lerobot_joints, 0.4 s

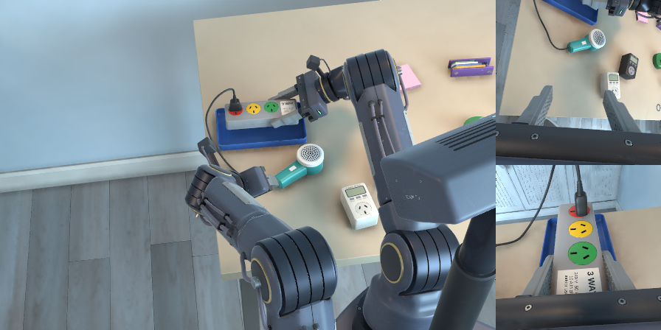R joints 42 54 -30 67 80 78 47, 519 -544 55, 74 48 -47, 55 -84 0, 58. L joints -64 47 -31 91 56 46 139, 395 -225 213, -1 -64 -77, -71 -54 45, 65. Torso joints 538. Camera -32 503 1373, 32 -53 -79, -88 -48 -4
{"right_j1.pos": 41.5, "right_j2.pos": 53.6, "right_j3.pos": -30.0, "right_j4.pos": 67.0, "right_j5.pos": 80.3, "right_j6.pos": 77.9, "right_j7.pos": 47.3, "right_grip.pos": 53, "left_j1.pos": -63.6, "left_j2.pos": 47.2, "left_j3.pos": -31.1, "left_j4.pos": 90.6, "left_j5.pos": 55.5, "left_j6.pos": 46.3, "left_j7.pos": 138.5, "left_grip.pos": 59, "t1.pos": 538.0}

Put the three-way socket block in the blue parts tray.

{"right_j1.pos": 42.8, "right_j2.pos": 56.7, "right_j3.pos": -28.8, "right_j4.pos": 66.4, "right_j5.pos": 81.2, "right_j6.pos": 76.9, "right_j7.pos": 44.8, "right_grip.pos": 44, "left_j1.pos": -63.6, "left_j2.pos": 47.2, "left_j3.pos": -31.1, "left_j4.pos": 90.6, "left_j5.pos": 55.5, "left_j6.pos": 46.3, "left_j7.pos": 138.5, "left_grip.pos": 59, "t1.pos": 538.1}
